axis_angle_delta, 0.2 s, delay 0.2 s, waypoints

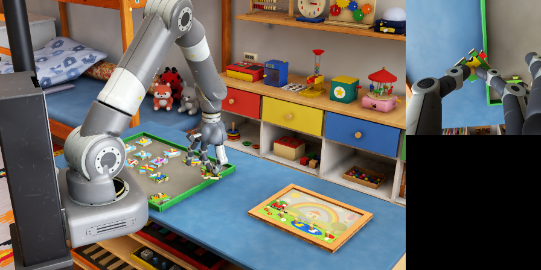R 495 289 87, 0 0 -100, -24 97 0, 6, tips 0 -17 175, 30 95 176, 0 12 178, -30 95 176. Base. Camera -130 -1078 845, 37 84 -39, 91 -40 -2

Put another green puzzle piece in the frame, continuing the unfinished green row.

position: 3.7 -5.5 0.0; rotation: -0.01 -0.01 -1.00 8.0; gripper: 0.0; thumb: 0.0 1.1 -0.4; index: 0.0 0.0 0.0; middle: 0.0 -1.8 -0.8; ring: 0.0 0.1 0.0
